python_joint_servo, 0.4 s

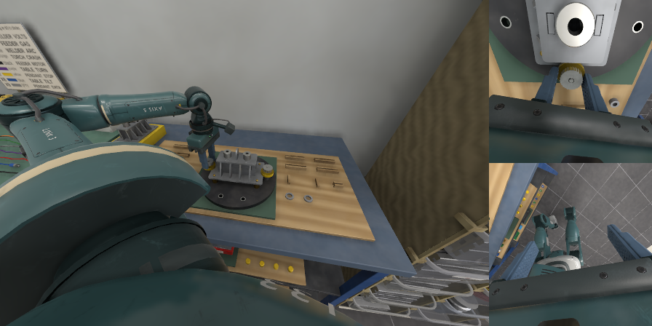R joints 124 46 -74 112 -50 115 -101, 303 -180 344, 0 0 -100, 0 -100 0, 110. L joints 74 107 -75 120 -86 87 132, 279 478 85, 0 0 -100, -88 -47 0, 38. Torso joints 357. Base. Head 49 40. Camera 85 64 445, 50 58 -64, 76 -65 0
right.servo_j([2.156, 0.803, -1.289, 1.961, -0.865, 2.006, -1.760])
right.gripper.move(0.110)
left.servo_j([1.295, 1.863, -1.317, 2.098, -1.506, 1.522, 2.307])
left.gripper.move(0.038)
torso.move(0.357)
base.move(0.000, 0.000, 0.000)
head.move(0.857, 0.697)

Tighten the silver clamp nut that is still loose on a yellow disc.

left.servo_j([1.319, 1.860, -1.337, 2.099, -1.512, 1.531, 2.854])
left.gripper.move(0.021)
